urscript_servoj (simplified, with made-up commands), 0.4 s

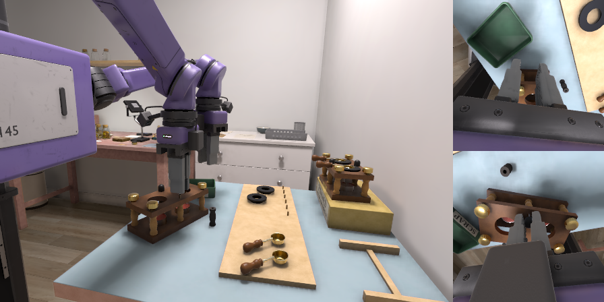R joints 131 1 57 104 -31 -66 104, 382 55 91, 0 0 -100, -14 -99 0, 12. L joints 120 58 64 124 -47 -98 -35, 410 198 116, 0 0 -100, 80 -61 0, 25. Torso joints 673. Base. Camera 535 -414 263, -12 97 -20, 99 13 2
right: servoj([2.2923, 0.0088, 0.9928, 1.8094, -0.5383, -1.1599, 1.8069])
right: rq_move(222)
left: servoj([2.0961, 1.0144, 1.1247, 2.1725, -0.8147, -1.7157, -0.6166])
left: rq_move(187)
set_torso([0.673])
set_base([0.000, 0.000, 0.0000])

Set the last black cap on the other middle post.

right: servoj([2.2756, -0.0071, 0.9735, 1.8097, -0.5622, -1.1262, 1.8029])
right: rq_move(189)
set_base([0.000, 0.000, 0.0001])
